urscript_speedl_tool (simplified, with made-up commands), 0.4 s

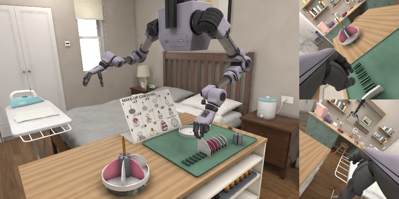R -388 258 1371, -14 98 -13, -83 -19 -53, 96, tips 15 -12 123, 26 105 124, 5 106 125, -16 106 122, -40 102 103. L 243 466 967, 0 100 0, 81 0 58, 12, tips 15 -33 124, 22 -61 126, 5 -60 125, -11 -40 66, -27 -37 60. Base. Camera 603, -1 26 96, 100 4 0

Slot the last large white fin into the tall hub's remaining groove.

right: speedl(in_tool([0.000, 0.000, 0.000, 0.00, 0.00, 0.00]), a=5)
right: rq_move(0)
right: set_thumb([0.000, 0.000, 0.000])
right: set_index([0.000, 0.000, 0.000])
right: set_middle([0.000, 0.000, 0.000])
right: set_ring([0.000, 0.000, 0.000])
right: set_little([0.000, 0.000, 0.000])
left: speedl(in_tool([0.034, 0.076, 0.025, 0.00, 0.00, -0.05]), a=5)
left: rq_move(222)
left: set_thumb([0.000, 0.000, 0.000])
left: set_index([0.000, 0.000, 0.000])
left: set_middle([0.000, 0.000, 0.000])
left: set_ring([0.000, 0.000, 0.000])
left: set_little([0.000, 0.000, 0.000])
set_base([0.000, 0.000, 0.000])
